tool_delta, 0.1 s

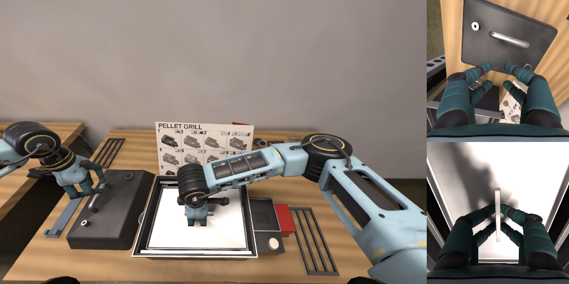R -47 526 160, 0 100 1, -2 1 -100, 2, tips 19 -9 131, 19 9 130, -19 10 130, -19 -8 131. L -388 449 219, 0 100 -1, -25 1 97, 19, tips 19 18 131, 19 -17 131, -19 -18 131, -19 18 131. Base. Head 0 47. Camera 665, 0 73 68, 100 0 0

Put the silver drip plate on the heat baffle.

R500500500500500500498t500514494i500476486m500479489r500524486 L500500500500500500501t500501500i500500501m500500500r500501500 B500500500
